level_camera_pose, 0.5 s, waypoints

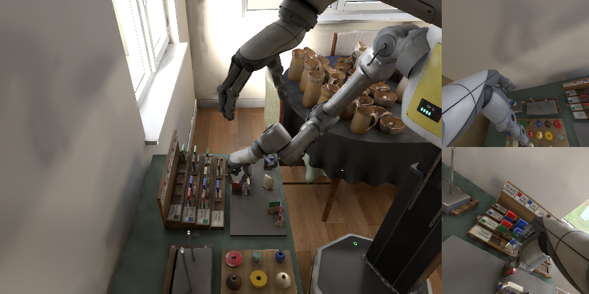R 30 777 743, -9 100 0, -99 -9 10, 8, tips 16 34 134, 16 68 136, 7 47 80, -11 43 71. L 53 290 489, 0 100 0, 91 0 41, 104, tips 9 10 133, 25 -112 135, 6 -113 135, -11 -113 131. Base. Camera 888, -2 64 77, 100 3 0
R507694436491600500401491510008t500500500i500500500m500500500r500500500 L513572372500600500591500541104t500500500i500500500m500500500r500500500 B500500500

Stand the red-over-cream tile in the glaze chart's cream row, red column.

R544698408496600501403495524007m500500499
